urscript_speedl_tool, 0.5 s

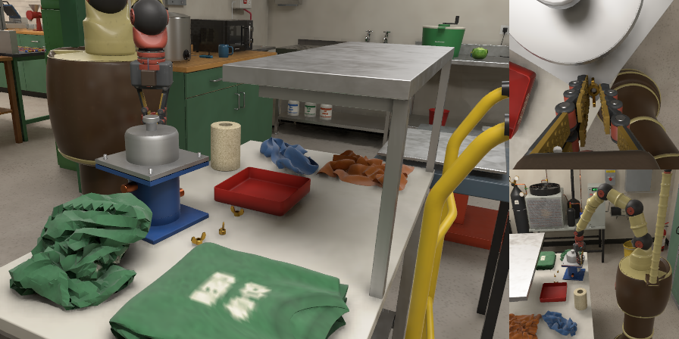R -240 301 1109, 0 100 1, -100 0 -1, 14. Camera 483, 1 33 94, 100 -3 0

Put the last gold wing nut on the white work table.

speedl(in_tool([0.001, 0.001, -0.009, 0.01, -0.01, -0.37]), a=5)
rq_move(255)
